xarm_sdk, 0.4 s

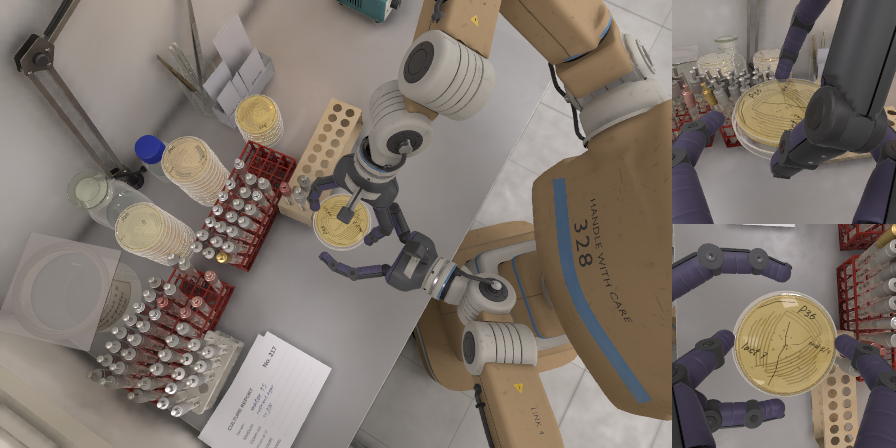R 451 -190 233, 34 20 -92, 69 -71 10, 84, tips 0 -49 146, 0 51 147. L 445 -182 221, 68 -70 -20, -72 -69 0, 105, tips 0 62 146, 0 -59 147. Camera 482 -27 905, -3 -23 -97, -97 24 -3
right.set_servo_cartesian([450.6, -189.7, 232.6, 173.6, -22.7, 46.8])
right.set_gripper_position(566)
right.move_thumb(0.0, -49.4, 145.9)
right.move_index(0.0, 51.3, 146.6)
left.set_servo_cartesian([445.4, -181.6, 220.6, -179.2, -78.2, -46.8])
left.set_gripper_position(707)
left.move_thumb(0.0, 62.2, 146.5)
left.move_index(0.0, -59.3, 146.7)

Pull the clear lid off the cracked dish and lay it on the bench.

right.set_servo_cartesian([450.4, -188.8, 232.6, 173.6, -22.7, 46.8])
right.set_gripper_position(467)
right.move_thumb(0.0, -45.5, 145.9)
right.move_index(0.0, 45.4, 146.8)
left.set_servo_cartesian([450.0, -186.3, 221.0, -179.5, -78.1, -46.6])
left.set_gripper_position(613)
left.move_thumb(0.0, 57.8, 147.0)
left.move_index(0.0, -53.2, 147.2)
